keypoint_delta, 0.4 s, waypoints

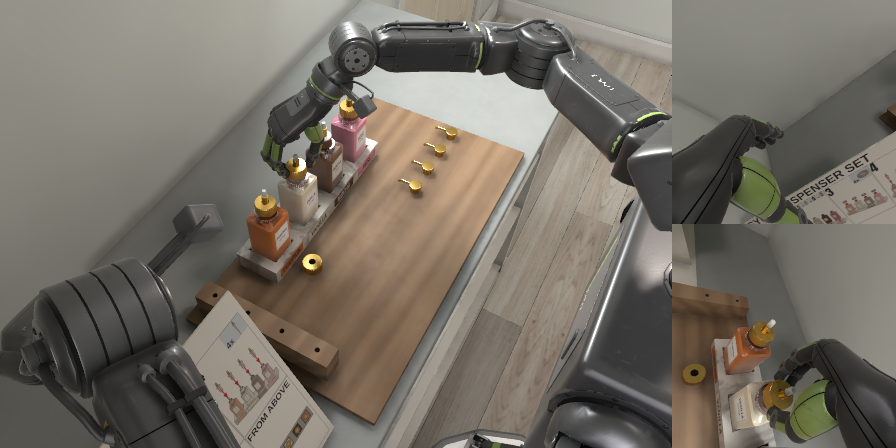R -71 758 736, 0 100 -1, -94 0 -34, 28, tips 15 26 124, 24 70 125, 6 69 125, -10 41 56, -22 42 51. L -216 509 243, 0 100 0, 86 0 -51, 96, tips 15 12 123, 21 -106 124, 4 -106 125, -13 -107 122, -28 -104 102. Base. Camera 920, -1 78 63, 100 1 0

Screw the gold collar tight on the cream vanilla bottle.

R499502499488500480513501522t504525492i498486497m500487496r500501499l501499500 L500500500t500500500 B500500500
